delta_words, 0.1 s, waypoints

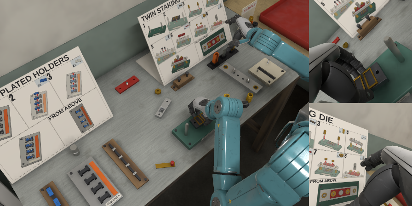R 272 833 935, -39 84 38, 8 -38 92, 96, tips 15 -12 123, 21 106 124, 4 106 125. L 152 952 628, 1 100 1, 60 0 -80, 34, tips 13 -23 124, 22 -71 125, 4 -73 125. Base. Camera 1006, -2 81 59, 100 2 0

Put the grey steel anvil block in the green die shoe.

R right 1 tipaway 0t500500500i500500500m500500500 L right 2 down 3 ccw 6 close 15t505463485i499525492m501514495 B500500500
